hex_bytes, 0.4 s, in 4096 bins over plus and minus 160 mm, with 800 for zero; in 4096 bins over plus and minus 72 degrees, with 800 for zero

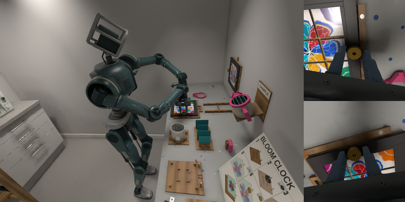R 130 706 928, 0 100 1, -97 0 23, 33. L 164 705 1115, 0 100 0, 47 0 88, 33. Base. Camera 751, -9 52 85, 99 16 0

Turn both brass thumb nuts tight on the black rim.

8057FE806804807340B41801802806800801342B3D800800800
